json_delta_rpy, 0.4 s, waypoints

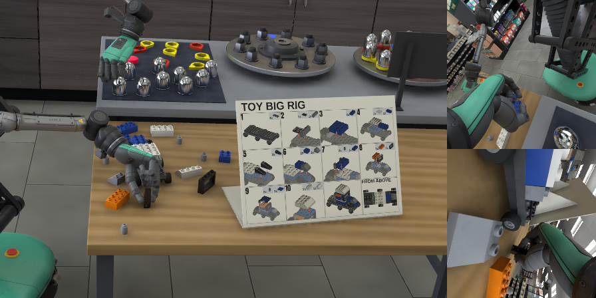R 626 -245 25, 35 -73 -58, 90 43 1, 3, tips 15 34 124, 16 61 125, 7 44 67, -10 41 60, -21 40 54. L 394 191 121, -1 1 -100, 36 93 1, 5, tips 18 -32 106, 18 -61 108, 7 -43 74, -10 -41 66, -22 -39 60. Base. Camera 1015 -1747 969, -12 88 -46, 98 18 8

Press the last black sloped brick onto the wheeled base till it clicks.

{"right": {"position": {"x": -0.9, "y": 2.7, "z": -1.4}, "rotation": {"roll": 0.0, "pitch": 0.0, "yaw": 0.1}, "thumb": {"thumb_x": -0.1, "thumb_y": -1.2, "thumb_z": 0.0}, "index": {"index_x": -0.1, "index_y": 0.9, "index_z": 0.0}, "middle": {"middle_x": -0.1, "middle_y": -0.1, "middle_z": -0.6}, "ring": {"ring_x": -0.1, "ring_y": 0.2, "ring_z": -0.1}, "little": {"little_x": 0.3, "little_y": 0.0, "little_z": 0.0}}, "left": {"position": {"x": -0.1, "y": 0.1, "z": 0.0}, "thumb": {"thumb_x": 0.1, "thumb_y": -0.4, "thumb_z": 0.0}, "index": {"index_x": 0.0, "index_y": 0.6, "index_z": -0.2}, "middle": {"middle_x": 0.0, "middle_y": -0.1, "middle_z": -0.2}, "ring": {"ring_x": 0.0, "ring_y": 0.0, "ring_z": -0.8}, "little": {"little_x": 0.2, "little_y": 0.0, "little_z": 0.1}}, "base": {"forward": 0.0, "left": 0.1, "turn_left": 0.0}}
